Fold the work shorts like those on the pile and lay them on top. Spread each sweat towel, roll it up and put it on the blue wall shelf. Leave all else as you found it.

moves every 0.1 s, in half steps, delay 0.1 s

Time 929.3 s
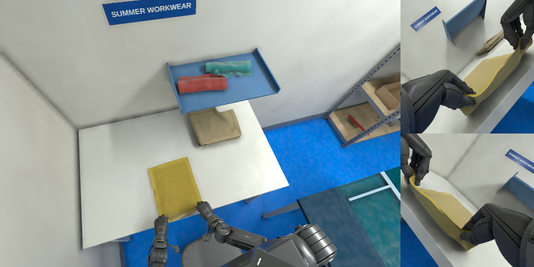C562 R511791291472590532451457576000t511531605i516542605m503541606r489538602l476540592e606747239 L469791277500591542505542409000t513468606i523459605m503458606r490462602l477460592e469735169

R494490523477500490500 L496488522476496496500
R494490523475500490500t503522491 L496490524476496496500
R494492525475500490500 L494490525474496498500
R494492525475500490500 L494492525474496498500
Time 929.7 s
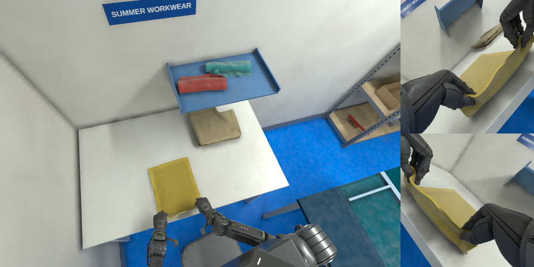C562 R509790295477595520449471581000t512531605i517542605m503541606r489538602l476540592e604748246 L468790281501596529508529404000t513468606i523459605m503459606r490462602l477460592e466736174

R494494525477500490500 L494492527474496498500
R494494525477500490500 L496496524476496496500
R494498523477502490500 L496498524476496496500
R494502523475502490500e475498548 L496502522476496496500
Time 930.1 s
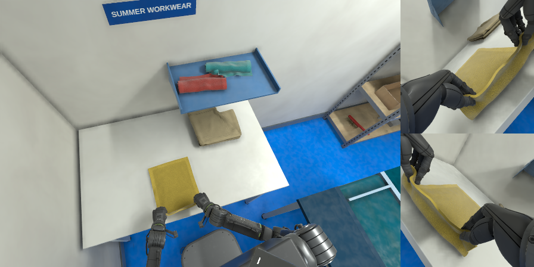C562 R508790299483598507448485584000t512531605i517542605m503541606r489538602l476540592e600748253 L467790285503599515511514402000t513468606i523459605m503459606r490462602l477460592e464738182

R494506523475502490500e478494560 L496504522474496496500
R494510523477502490500e478492562 L496510522474496496500
R496514524477502488500 L496514524476496496500
R496518524477502488500 L496518524476496496500
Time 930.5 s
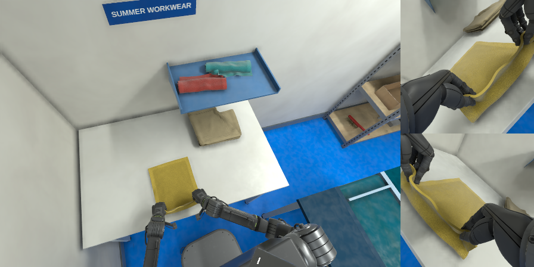C562 R507792302489599493448500586000t512531605i517542605m503541605r489538602l476540592e596747262 L466791288505600500513499401000t513468606i523459605m503459606r490462602l477460592e462739191

R496522522477502488500 L496520524476496496500
R495522520479502489500 L495520520478496498500
R495518516481502493500e476490534 L497518516482496497500
R497512512488500495500e486490531 L497514512486496499500
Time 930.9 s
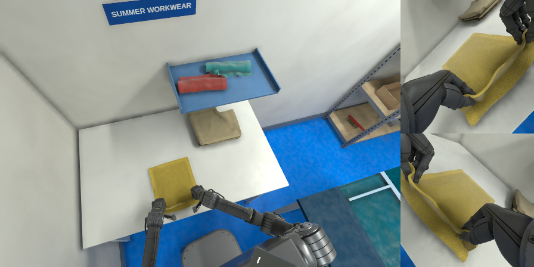C562 R506795306495598481450514585000t512531605i517542605m503541605r489538602l476540592e591746267 L465795291508599487515486402000t513468606i523459605m503459606r490462602l477460592e462740200

R500506506
L502502502
hold
hold
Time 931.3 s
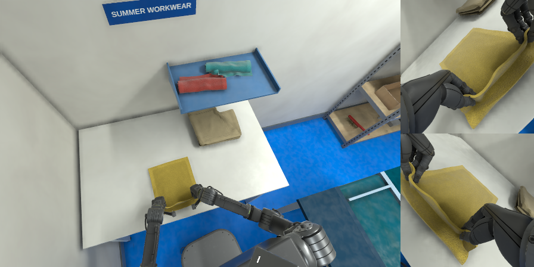C562 R506796306497598478450517585000t512531605i517542605m503541605r489538602l476540592e591745270 L465796292508598484516483403000t513468606i523459605m503459606r490462602l477460592e462741202

hold
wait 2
R498502504500502500500t502518493i500490496m501496498r500502500l499502501 L500500504t501479492i494508497m500505497r499497500l499498500
R497502508t501503498i501504501m500509501r499511501l497510502 L499502510502500500500t500495497i495496500m500492499r499490501l497488502
R495502510502502502500t501486500i501519501m500518501r499523501l499523501 L499502512t500514499i497482501m500482500r499477501l498478501
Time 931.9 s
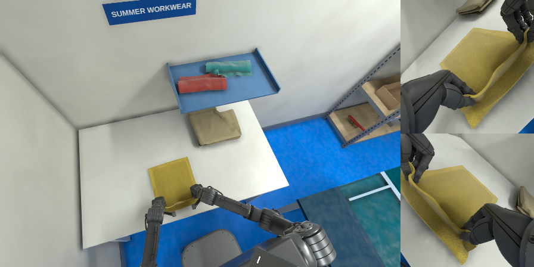C562 R506796307497598478450517585000t512531605i517543606m503542606r489540602l476542592e590745270 L465796293508598484516483403000t512468606i521458606m503458606r489460602l477459592e462741203

R497502510t500480499i500523499m501521500r500526500l501524499 L499502512504500502500t502521499i499476500m500475500r499475500l500477500
R497502508504502502500t500480500i500520499m501514499r501517499 L499502510t501522499i499477499m501482500r501484499
R499502508t500489500m501511499r501509499l501509498 L501502508504498502500t500512499i499487498m501490499r501490499l501492499
R497502508504502502500t500496500l501505499 L501502508i499496499l501495499
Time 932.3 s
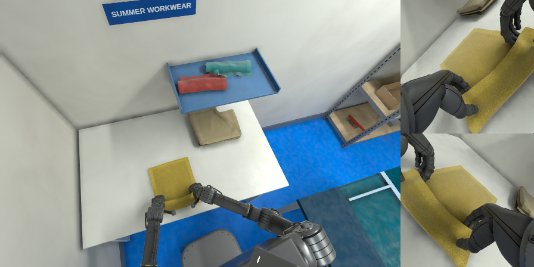C562 R505797309496598480451516586039t512513605i518566606m503562606r489566603l476566592e589745270 L464797295507599485516484403041t513487605i518434606m503434606r489436603l476435593e463741204

R497502508m500504500 L501500508504498500500
R497502508502502502500l501501500 L499500510
R499500508502502502500 L499500510504500500500t500499500
R499500508 L499500508
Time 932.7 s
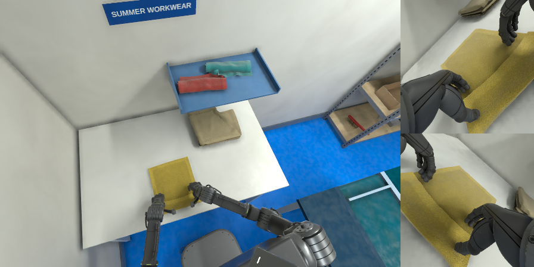C562 R504798310495598481452514586044t512511605i518568606m504567605r489568602l477570592e588745270 L464797296508599487517486403045t512490604i517432605m504432605r489432602l476431592e463741205

R496500506504502502500 L501500508504500502500
R496500506 L501500508
R498500506504502502500 L501502508
R500500506 L498502506504498502500
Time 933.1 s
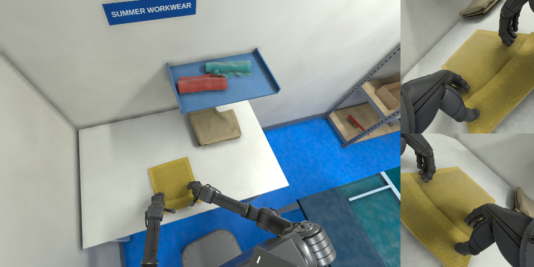C562 R503798312494598483452512587044t512511605i518568606m504567605r489568602l477570592e588745271 L464798298507599489517488402044t513489604i517432605m504432605r489432602l476431592e464741206

R500502504502500502500
R500500502502500502500
hold
hold
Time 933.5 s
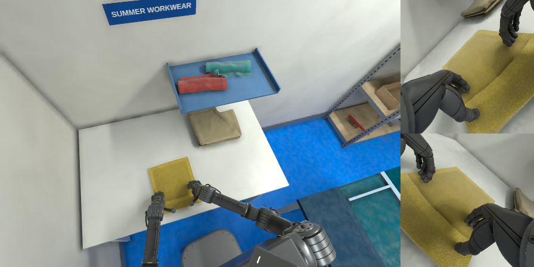C562 R503798313493598484453511587044t512511605i518568606m504567605r489568602l477570592e588745271 L463798299507599491518489402044t513489604i517432605m504432605r489432602l476431592e464741206

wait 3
R504498498 L502498498
hold
hold
L502498498
hold
hold
R502492498t500501500i500499500m500499500r500499500l500499500 L502490498t500499500i500501500m500501500r500501500
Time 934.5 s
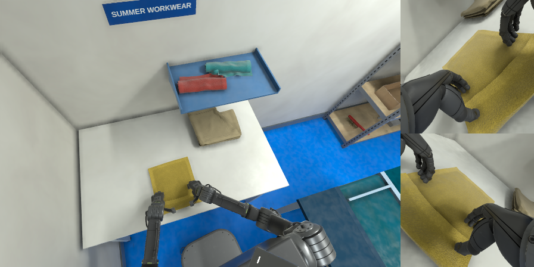C562 R503798312493598484453510587044t512511605i518568606m504567605r489568602l477570592e588745270 L463798299507599491518490402044t513489604i517432605m504432605r489432602l476431592e464741206

R504484496502502498500 L504482496
R507476487504502496500 L505474488500498500500
R511472479504502496500 L506472477502496500500
R514478469504502496500 L508478467
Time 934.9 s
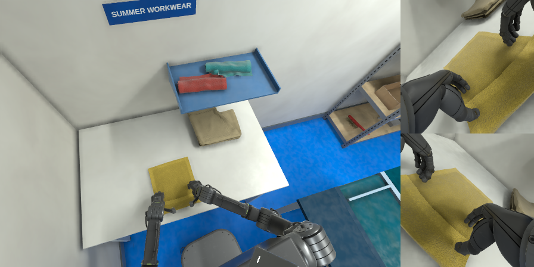C562 R504795311494599486453510588043t512511605i518567606m504567605r489567603l477569592e589745269 L464795297507599491519490402042t513488604i517433605m504433605r489433602l476431592e464741204

R517486461504502498500 L511488459502498500500
R519494457 L513494455504500500500
R519498455504500502500 L513498453504500502500
R517502457506500504500 L513502455506500502500
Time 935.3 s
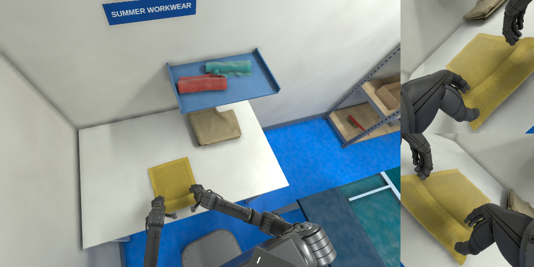C562 R507793305495599488454508589043t512511605i518567606m504567605r489567603l477569592e592746265 L465793290507600493520492402042t513488604i517433605m504433605r489433602l476431592e464741196

R515508459511500507500 L511508459510500503500
R514520469515500509500 L510520467516500503500
R509530479519500511500 L506532477520500505500
R505534488517500509500e515502483 L505534488518500505500
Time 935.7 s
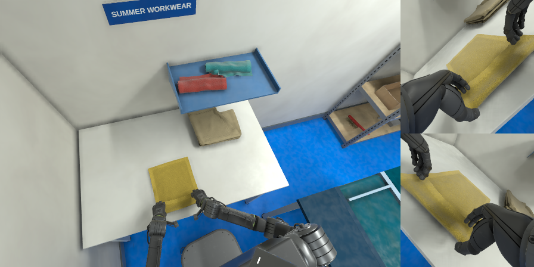C562 R509796300491599495454500589043t512511605i518567606m504567605r489567603l477569592e597747259 L467796285505600501520500402042t513488604i517433605m504433605r489433602l476431592e466740188

R503530492513500507500 L504530494514500503500
R502520498508500503500 L502518498510500501500
hold
R502504498 L502502498
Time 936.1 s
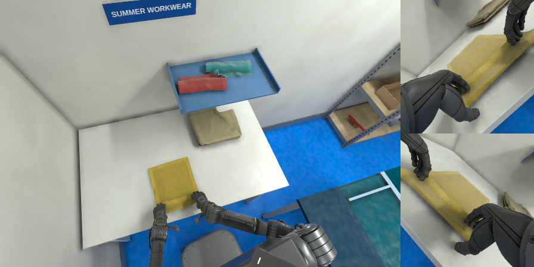C562 R509800299488599502454493589042t512511605i518567606m504566605r489567602l477569592e598747258 L467800285504600508520507402042t513488604i517433605m504433605r489433602l476431592e468741186

Rr500501500
Rm500501500
Lm499500500
R502502502t500505500i500495500m500495500r500495500l500495500 L500500502t500495500i500505500m500505500r500505500l500504500
R498500506m500496501 L501500508
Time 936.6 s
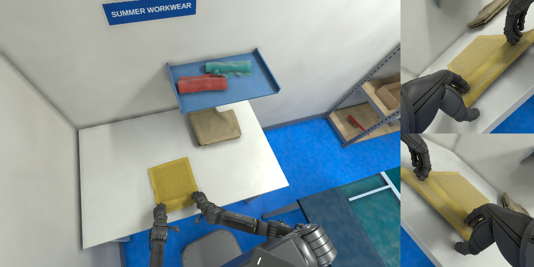C562 R509800299488599502454492589041t512512605i518566606m504566605r489566602l477568592e598747258 L467800285504600508520507402040t513487604i517434605m503434605r489434602l476432592e468741186

R497500508t500505500i500494500m500496501r500495500l500495500 L499500510i500505500m500505500r500506500l500504500
R497500508t500504500i500494500m500495500r500494500l500495500 L499498510t500496500i500505500m500505500r500506500l500504500
R497500508t500504500i500494500m500495500r500494500l500495500 L501498508i500504500m500504500r500506500l500504500
R499500508t500504500i500493500m500495500r500495500l500495500 L501498508t500497500i500504500m500504500r500506500l501505500
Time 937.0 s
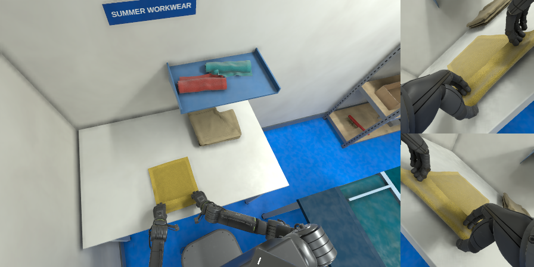C562 R508800301488599502454493589028t513518605i518559606m504559605r489559602l477561592e597747259 L467800286504600508520507402028t513482604i517441605m504441605r489441603l476437592e468741187

R498500506t500505500i500493500m500496501r500494500l500495500 L501500508t500496500i500504500m500504500r500506500l501505500
R498500506t500505500i500493500m500496501r500494500l500495500 L501500508i500504500m500504500r500506500l500505500
R498500506t500505500i500493499m500495500r500494500l500495500 L501498508t500496500i500504500m500503501r500506500l500505500
R498502506t500505500i500492499m500495500r500494500l500495500 L501498508t500496500i500504500m500503501r500506499l500505500
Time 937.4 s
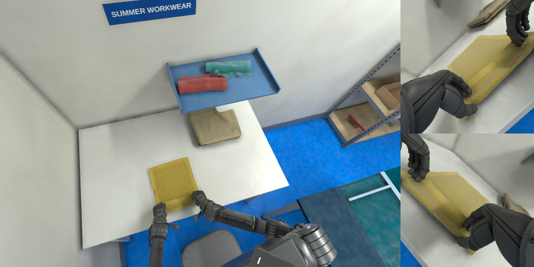C562 R507799302488599502454493589016t513523605i518551606m504553605r489552603l477554592e596747260 L466800288504600508520507402019t513478604i517447605m504446605r489448603l477443592e468741189

R498502506t500506500i500493500m500495500r500494500l500495500 L500498506t500496500i500504500m500504500r500507499l500505500
R498500506t500507500i500494500m500495500r500494500l500495500 L500500506t500495500i500504500m500505500r500506500l500506500
R498500506t500507499i500493499m500495500r500494499l500495500 L500500506t500495500i500504500m500505500r500505500l500506500
Rt500509499i500492498m500495500r500493499l500495500 Lt499495500i500504500m500505500r500505500l500506500
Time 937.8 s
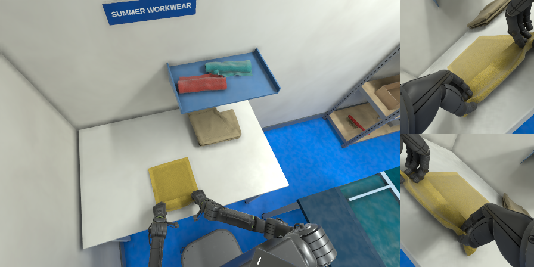C562 R507799303488599502454493589008t513526606i518545606m504548606r489546603l477548592e595747260 L466799289504600508520507402011t513475605i517451605m504451605r489455602l477450592e468742190

Rt500504499m500494500r500494499l500495500 Lt500494500i500505500m500505500r500506500l500506500
Rm500494499r500494500l500495500 L500500500t500493500i500505500m500505500l500506500
Rm500493499l500495500 Lt500493500i500505500m500506500l500506500
Rt500513497i499494498m500498498 Lt500491499i500506499m500506499
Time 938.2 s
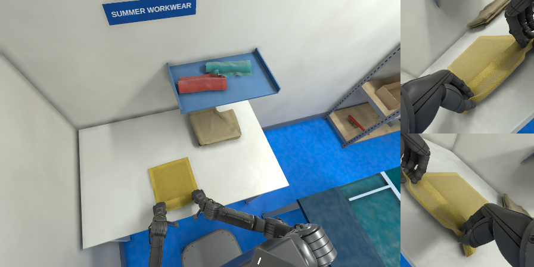C562 R506799303488599502454493589006t513524606i519541605m504544606r489539603l476542592e595747261 L466799290504600508520507402004t512472606i517455606m503455606r489460603l476458592e467742190

Rt501519495i498492497m500497498 Lt500496499i500507498m500507499
Rt501524493i498490496m500496497 Lt501489497i500505498m500504498
Lt501482495i499508497m500505497
Ri498489495 Lt502477492i499510496m501506496
Rt501522492m501494497 Lt502477492
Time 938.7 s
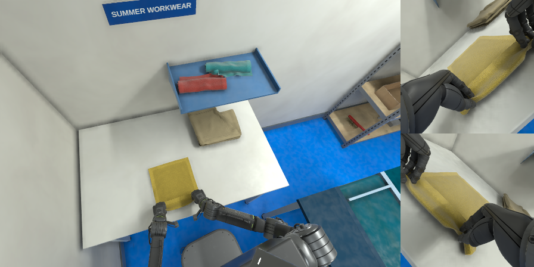C562 R506799303488599502454493589004t513527606i519541605m503545606r489539603l476540592e595747261 L466799290504600508520507402001t512470606i518456606m503457606r489461603l476460592e467742190

hold
hold
R500498500496500500500 L500496500496500500500
R500492502494502498500 L500490502492500499500
R499484508488504495500 L499482508486498497500
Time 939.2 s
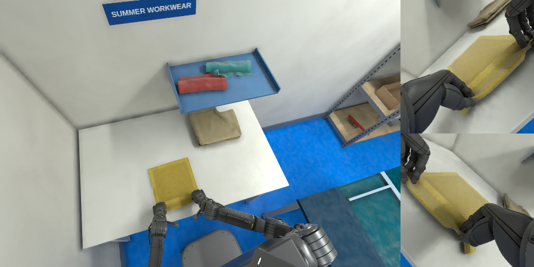C562 R506799303488599501454494589004t513527606i520542606m504545606r489539603l476540592e595747261 L466799289504600507520506402000t513470606i519457606m504456606r489461603l476460592e467742191

R497476512481506491500 L497474512482498497500
R495470518477504490500 L495470518478498496500
R496470522473504490500 L496470522475498494500
R494474525473502492500 L494472527473498492500
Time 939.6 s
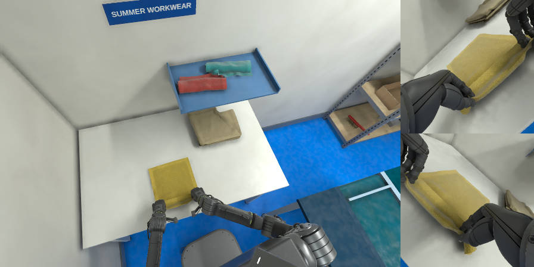C562 R506795305492599491457505590003t513527606i520542605m504544606r489539603l476540592e591746265 L465795292506600497521495402000t513469606i519457606m504457606r489461603l476460592e465741197

R492478529473502494500e474486550 L492476529473498490500
R490484531474502496500e476482558 L490484531475500492500
R490490533476502498500e476478560 L488490533477500492500
R490496535480500497500e476476554 L488496535481500493500
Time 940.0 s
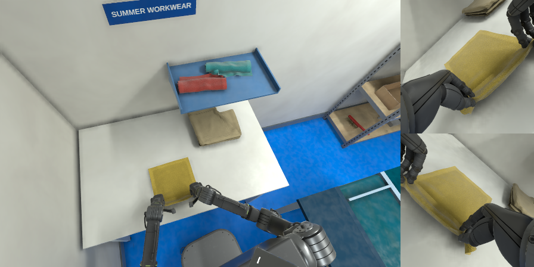C562 R504792310495597476458520589003t513527606i520542605m504544605r489539603l476540592e587744273 L464792296511598482521480404000t513469606i519457606m504457606r489461603l476460592e462740208

R490500535484500497500e475476548 L488502533486500495500
R490508531490500499500e479480542 L490510529490500497500
R492514527e482484533 L494516525
R495518520e488486527 L495518518
